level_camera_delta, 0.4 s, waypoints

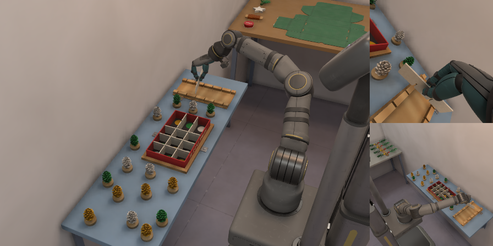R 54 866 1284, -6 100 3, -98 -7 21, 0, tips 13 32 105, 17 43 105, 3 43 105. Base. Camera 966, 0 65 76, 100 0 0

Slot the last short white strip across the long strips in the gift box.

R480491409502444500501t501514495i499490496m500495497 B500500500
